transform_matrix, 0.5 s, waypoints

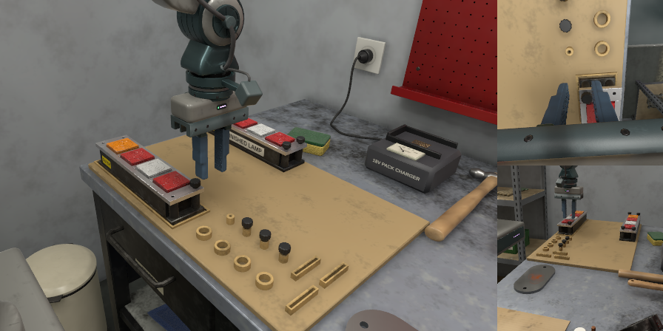R 440 123 112, 0 -1 -100, -100 -5 0, 27. Base. Camera 110 -321 415, 60 65 -48, 75 -66 5
matrix: 0.050 -0.999 0.003 0.440 -0.999 -0.050 -0.013 0.123 0.013 -0.002 -1.000 0.112; gripper: 0.027
base: 0.000 0.000 0.000

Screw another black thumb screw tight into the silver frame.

matrix: 0.867 -0.498 0.007 0.448 -0.498 -0.867 -0.006 0.090 0.009 0.002 -1.000 0.112
